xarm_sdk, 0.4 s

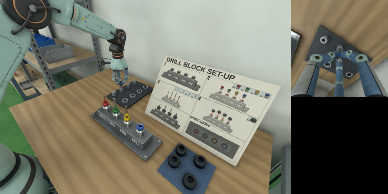R 548 46 76, -1 0 -100, 100 8 -1, 7, tips 0 -12 146, 10 6 146, -9 5 146. Base. Camera 107 -513 481, 62 51 -59, 65 -76 1
arm.set_servo_cartesian([547.7, 46.2, 76.3, -179.6, -0.3, 94.7])
arm.set_gripper_position(43)
arm.move_thumb(0.0, -12.1, 145.8)
arm.move_index(10.4, 6.0, 145.7)
arm.move_middle(-9.3, 5.1, 145.9)
base.move(0.0, 0.0, 0.0)

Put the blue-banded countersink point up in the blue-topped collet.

arm.set_servo_cartesian([527.5, 8.3, 113.7, -179.6, -0.3, 94.7])
arm.set_gripper_position(0)
arm.move_thumb(0.0, -5.5, 142.6)
arm.move_index(1.8, 0.6, 140.6)
arm.move_middle(-0.4, -0.1, 140.8)
base.move(0.1, 0.0, 0.0)
